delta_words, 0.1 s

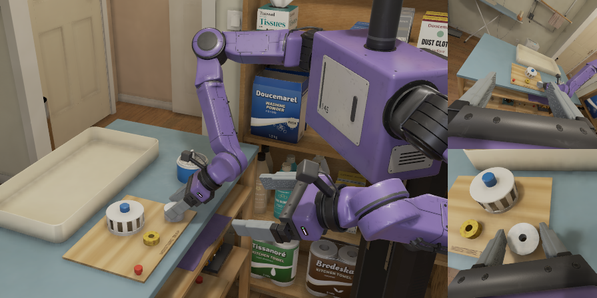R -125 763 1113, -73 68 5, 6 -1 100, 62. L 60 442 656, -78 33 53, 45 -29 84, 94. Base. Camera 805, 1 46 89, 100 -2 0

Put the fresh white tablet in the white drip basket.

R right 0 close 29 B500500500
